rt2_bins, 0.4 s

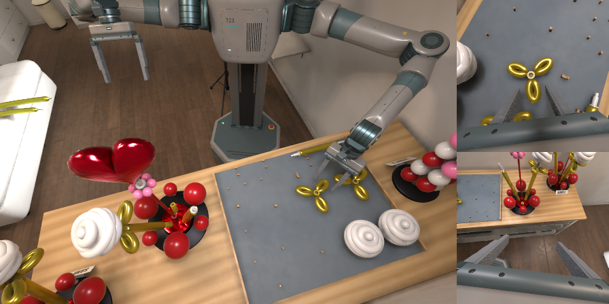R 474 -377 397, 49 9 -87, 18 -98 0, 128. L 631 388 56, 27 -20 -94, -58 -81 0, 66. Base. Camera 1026 101 882, -51 -13 -85, -15 99 -6

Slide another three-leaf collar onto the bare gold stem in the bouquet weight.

0 128 128 128 128 128 128 0 128 128 120 128 128 128 123 128 128 128
